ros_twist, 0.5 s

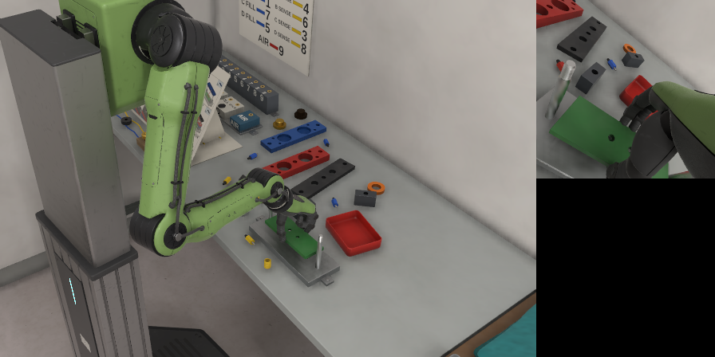R 323 -223 61, -1 -3 -100, 99 -11 -1, 52, tips 15 11 124, 24 78 125, 6 79 125, -10 43 55. Base. Camera -503 -1017 1085, 54 59 -60, 75 -67 2

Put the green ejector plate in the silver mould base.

twist: {linear: {x: 0.000, y: 0.001, z: -0.050}, angular: {x: 0.02, y: -0.01, z: -0.01}}
gripper: {position: 0.037}
thumb: {thumb_x: 0.000, thumb_y: -0.002, thumb_z: 0.002}
index: {index_x: 0.000, index_y: 0.000, index_z: 0.000}
middle: {middle_x: 0.000, middle_y: 0.000, middle_z: 0.000}
ring: {ring_x: 0.000, ring_y: 0.000, ring_z: 0.000}
cmd_vel: {linear: {x: 0.000, y: 0.000}, angular: {z: 0.000}}
